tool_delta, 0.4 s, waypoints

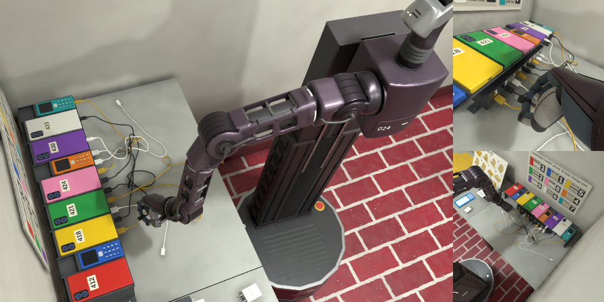R -77 1347 594, -36 91 -22, -52 0 85, 2, tips 15 29 90, 15 48 92, 6 38 52, -9 36 47, -18 35 42. Base. Camera 1450, 11 84 53, 99 -12 0

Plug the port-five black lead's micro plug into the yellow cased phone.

R498501499500500500498t501506497i501494497m500500500r500500500l500500500 B500500500
